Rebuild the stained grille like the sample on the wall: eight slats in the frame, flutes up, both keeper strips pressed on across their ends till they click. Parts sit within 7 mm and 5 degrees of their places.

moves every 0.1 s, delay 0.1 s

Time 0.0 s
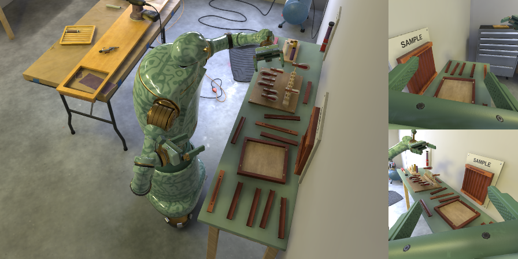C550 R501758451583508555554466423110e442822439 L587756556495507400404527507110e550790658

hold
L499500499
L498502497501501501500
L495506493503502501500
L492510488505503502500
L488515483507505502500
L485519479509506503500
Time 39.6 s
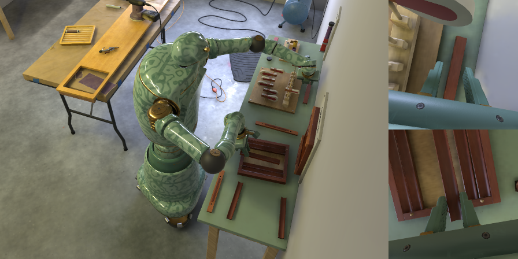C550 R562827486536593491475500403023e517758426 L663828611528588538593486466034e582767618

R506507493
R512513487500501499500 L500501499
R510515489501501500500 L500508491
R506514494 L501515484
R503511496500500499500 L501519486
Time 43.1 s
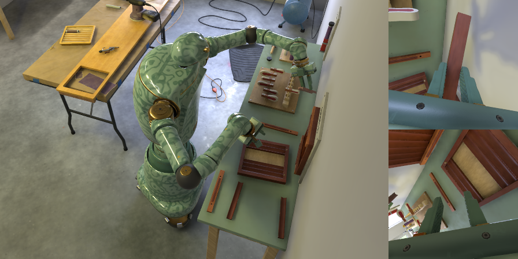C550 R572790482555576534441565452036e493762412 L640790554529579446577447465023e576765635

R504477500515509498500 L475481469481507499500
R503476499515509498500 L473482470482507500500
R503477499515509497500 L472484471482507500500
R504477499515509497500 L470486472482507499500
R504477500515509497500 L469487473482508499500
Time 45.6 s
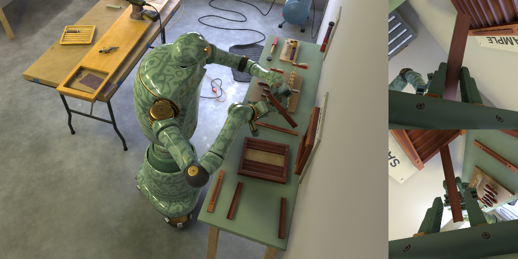C550 R582768501571549551439579509036e502765415 L600778508498494400566425503023e569804623

R510501534502498499500
R510503523
R508504515
R504502508
hold
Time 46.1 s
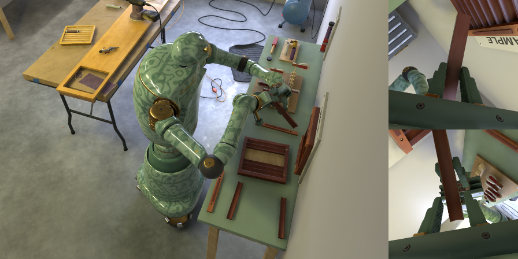C550 R587769515570547554439579510036e516765425 L600778508498494400567425503023e568804623

hold
R500499500500500500477
hold
hold
hold
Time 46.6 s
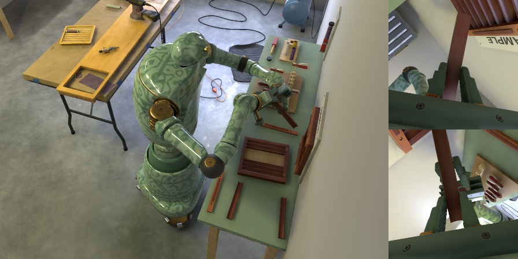C550 R588769515570547554439579510023e516765425 L600778508498494400566425503023e568804623

hold
R499500500
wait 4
L500499500500500500515
hold
R499499500
hold
R495499493499499500500
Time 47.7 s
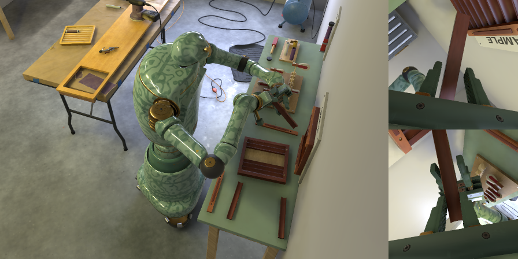C550 R588769515570547554439579510023e516765425 L600778508498495400566425503038e569804623

R488499481497498500500
R484505478493496501500 L502501505
R486515485488493502500 L507504515
R490521492485491502500 L508505517
R491523494484490502500 L504502507
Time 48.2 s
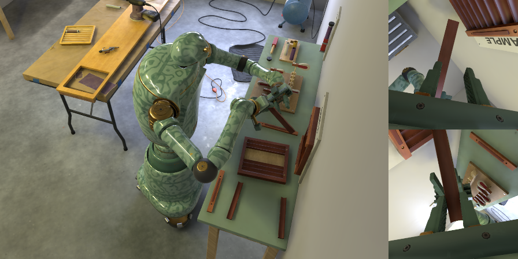C550 R582772508566554553438579497023e510764420 L601779511498495400566425503038e567804625

R490524493484490503500e498488499 L496497494
R490524493483491503500 L491494485
R490523493483491502500 L491495486
R490523494484491502500 L495497493
R490522493484491502500
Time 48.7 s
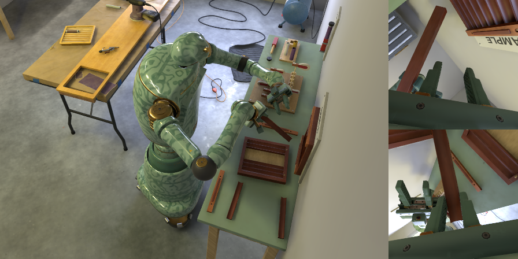C550 R577786504554571544439570462023e509759420 L600778508498494400566425503038e568804623

R490522493484491502500
R491522493484491502500 L500500501
R491522493484491502500
R490522493484491502500
R490522492484490502500
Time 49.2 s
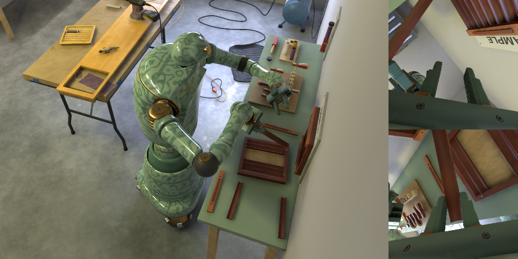C550 R572799500545584529447552433023e511755421 L600778508498495400566425503038e569804623

R491522492483490503500
R491521492483491502500
R491521492484491502500
R491521492484491502500
R491521492484491502500e512490513
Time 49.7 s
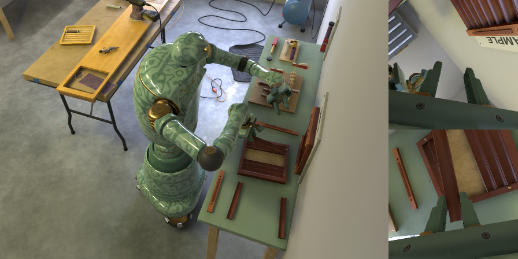C550 R567811495539592510461526412023e515752425 L600778508498495400566425503038e569804623

R491521492484491502500
R493523494487493502500
R496526496492496501500
R498521498496498500500
R498510500
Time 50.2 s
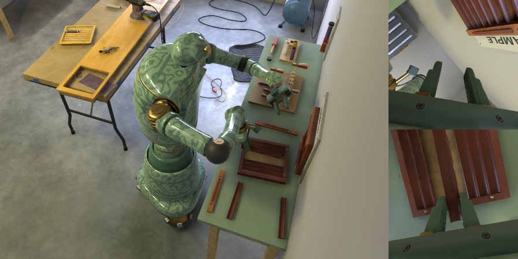C550 R564825491536593491474501404023e521750431 L600778508498495400566425503038e569804623

hold
hold
hold
R508505493
R514511487
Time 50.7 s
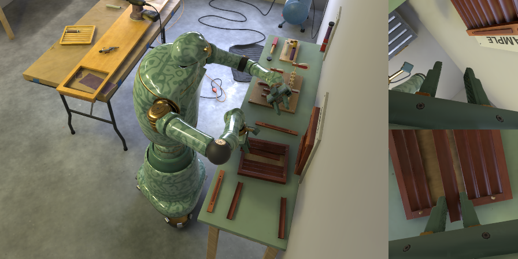C550 R564828491536593491474500403023e522752431 L600778508498495400566425503038e569804623

R512514489501500501500
R507514495
R503510497500500499500
R501506497499500497500
R499505498499500497500
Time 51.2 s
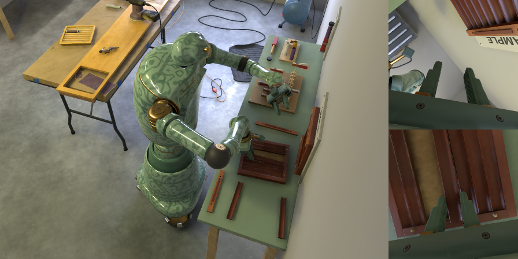C550 R569834487536593491474501403023e521757430 L600778508498495400566425503038e569804623

R499505500499500497510
R499503500499500498505
hold
hold
R499497500
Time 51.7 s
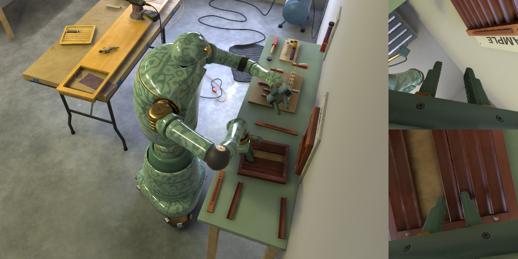C550 R569836487540591490475501403028e521758430 L600778508498495400566425503038e569804623

R499485500500501500500
R499472499500502500503e496479499
R497468494500507499500
R495472489499513499500
R493484486499517500500
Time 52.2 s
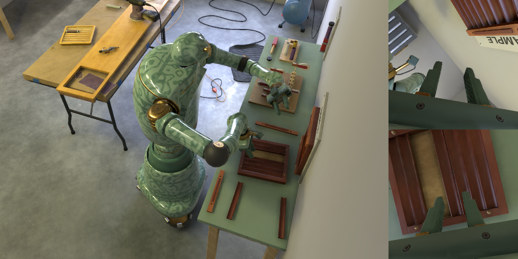C550 R568825485540591487467501406031e519749429 L600778508498494400566425503038e569804623

R493494485499518500500
R493499485498517499500
R493499485498518499500
R492499485498518499500
R492499485498518499500
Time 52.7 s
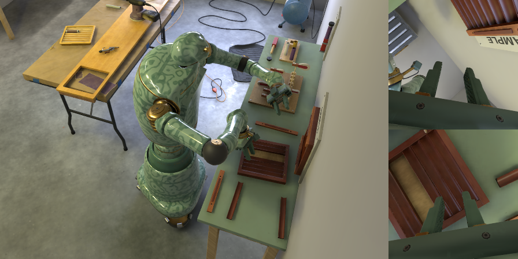C550 R564822477534590473440499420031e518748429 L600778508498495400566425503038e569804623

R492499485499518499500
R492499485499517500500
R492499485498517500500
R491499486498518499500
R491499486498518499500
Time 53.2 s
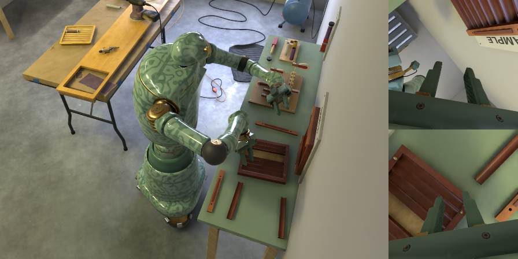C550 R560822468522589459415498447031e518748429 L600778508498495400566425503038e569804623

R492499485499518499500
R492499486499517499500
R491499486498517500500
R491499486498518500500
R491499487499518499500
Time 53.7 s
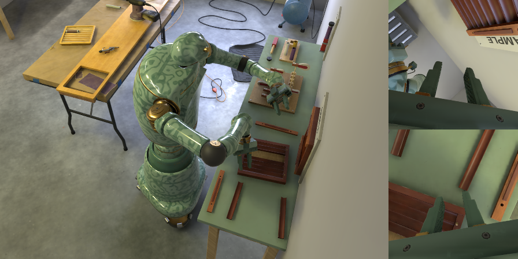C550 R556822459508587451402497479031e517748427 L600778508498495400566425503038e569804623

R491500487499518499500
R491499486498518499500
R491499486498517500500
R491499487499517500500
R491500487499518499500
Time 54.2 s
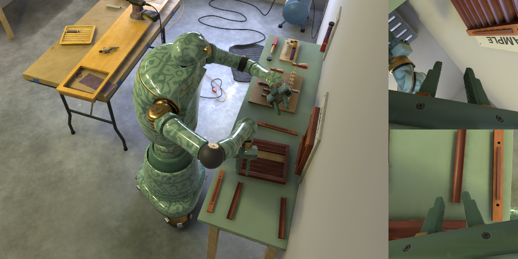C550 R552822452493586449401499510031e515749426 L600778508498495400566425503038e569804623

R492503488498516499500
R494512492499511500500
R497519496499506500500
R498514498
hold
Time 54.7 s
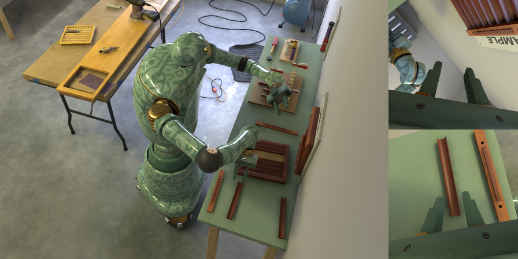C550 R548827447481585450406500535031e514754424 L600778508498495400566425503038e569804623

hold
hold
R503509501503500498500
R505519501506501497500
R504522499506500498500e496514496
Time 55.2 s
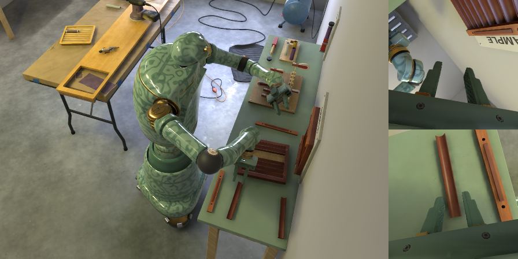C550 R549829447482586452406500535031e513756423 L600778508498494400566425503038e569804623

R502520498504500499500
R501517499502500499500
R500513499
R499507499
hold
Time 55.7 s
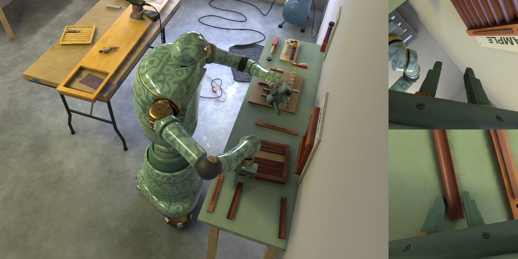C550 R550840447484589457406500535031e512763422 L600778508498495400566425503038e569803623

hold
R500499500500500500482
hold
hold
hold
